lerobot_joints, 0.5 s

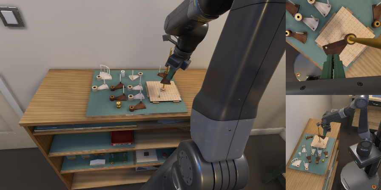R joints 37 20 102 11 49 131, 365 -269 1010, 20 2 -98, 10 -99 0, 3. Torso joints 474. Base. Camera 75 242 1409, 48 -57 -67, -72 -69 7
{"j1.pos": 36.8, "j2.pos": 20.1, "j3.pos": 102.4, "j4.pos": 10.8, "j5.pos": 49.4, "j6.pos": 131.0, "grip.pos": 2, "t1.pos": 473.6, "forward.pos": 0.0, "left.pos": 0.0, "turn_left.pos": 0.0}

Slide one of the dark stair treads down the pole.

{"j1.pos": 36.9, "j2.pos": 23.7, "j3.pos": 104.6, "j4.pos": 11.8, "j5.pos": 43.6, "j6.pos": 129.4, "grip.pos": 0, "t1.pos": 473.6, "forward.pos": -0.2, "left.pos": 0.1, "turn_left.pos": 0.0}
